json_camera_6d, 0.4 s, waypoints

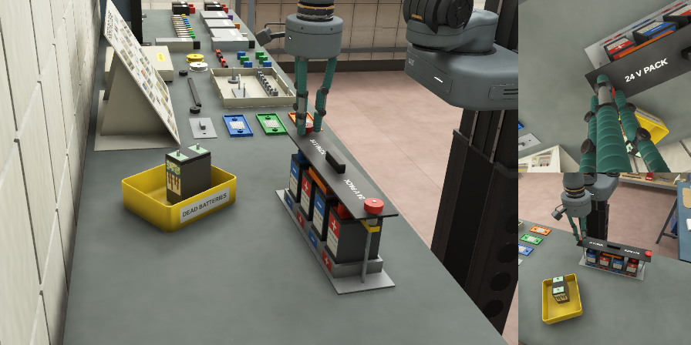R 88 -91 1113, -4 90 44, 53 40 -75, 25. Camera 561, 4 -89 -45
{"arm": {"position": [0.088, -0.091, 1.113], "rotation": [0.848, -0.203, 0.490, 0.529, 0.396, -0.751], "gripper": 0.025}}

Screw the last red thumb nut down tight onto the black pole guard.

{"arm": {"position": [0.089, -0.092, 1.113], "rotation": [0.718, -0.282, 0.636, 0.695, 0.344, -0.632], "gripper": 0.036}}
